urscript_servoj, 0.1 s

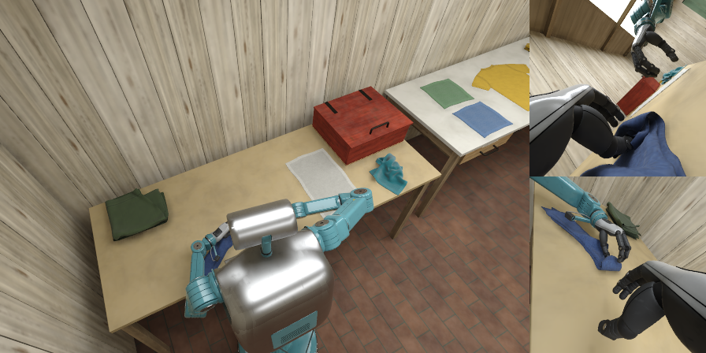R joints 54 67 -82 136 33 -43 42, 353 -153 877, 0 12 -99, 75 66 9, 50, tips 15 14 124, 21 79 126, 4 80 126. L joints 17 13 -24 81 105 -50 -92, 461 2 836, 25 -71 -65, -22 62 -76, 30, tips 15 -25 124, 21 -70 125, 4 -70 125. Torso joints 319. Base. Camera -370 174 2299, 57 -24 -78, -43 -90 -4
servoj([0.9397, 1.1616, -1.4237, 2.3678, 0.5807, -0.7523, 0.7349]) # right
rq_move(121) # right
set_thumb([0.015, 0.014, 0.124]) # right
set_index([0.021, 0.079, 0.126]) # right
set_middle([0.004, 0.080, 0.126]) # right
servoj([0.3013, 0.2346, -0.4130, 1.4164, 1.8320, -0.8687, -1.6067]) # left
rq_move(175) # left
set_thumb([0.015, -0.025, 0.124]) # left
set_index([0.021, -0.070, 0.125]) # left
set_middle([0.004, -0.070, 0.125]) # left
set_torso([0.319])
set_base([0.000, 0.000, 0.0000])

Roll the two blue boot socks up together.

rq_move(122) # right
servoj([0.3033, 0.2329, -0.4169, 1.4220, 1.8262, -0.8636, -1.5973]) # left
rq_move(174) # left
set_thumb([0.015, -0.024, 0.124]) # left
set_index([0.021, -0.069, 0.125]) # left
set_middle([0.004, -0.069, 0.125]) # left
set_base([0.000, 0.000, 0.0001])
